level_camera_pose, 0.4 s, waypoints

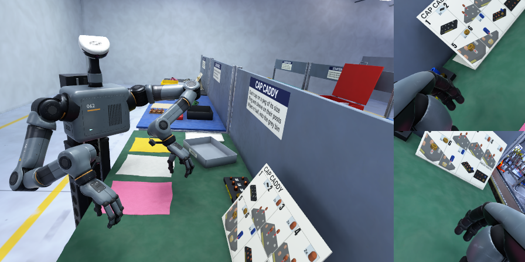R -267 546 647, 0 100 0, 93 0 -37, 55, tips 17 11 124, 27 83 125, 6 83 124, -16 83 121. L -46 525 928, 0 100 -1, -96 0 27, 55, tips 17 -11 124, 27 -83 125, 6 -82 125, -13 -40 67. Base. Camera 665, 2 33 94, 100 -6 0
R433637412500600500593500463055t500500500i500500500m500500500r500500500 L488631482500600499404500527055t500500500i500500500m500500500r500500500 B500500500

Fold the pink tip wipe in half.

R434637415501600500595500469055 L471633478499600500403499525055r500500499
